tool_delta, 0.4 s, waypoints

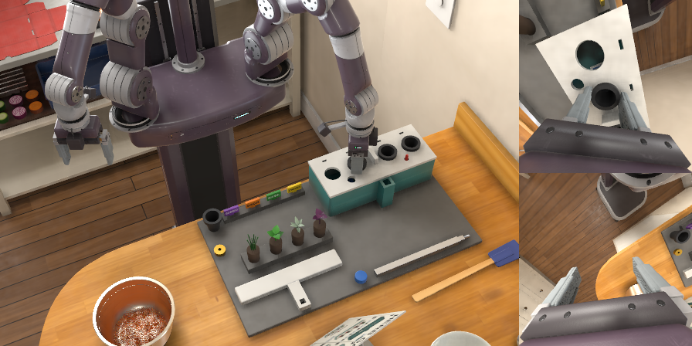R -469 1258 1099, 0 100 0, 100 0 -4, 94. L 186 1400 1183, 2 100 0, 12 0 99, 49. Base. Camera 1519, -4 77 64, 100 5 0

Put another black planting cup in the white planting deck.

R500500500 L501500501500500500515 B500500500
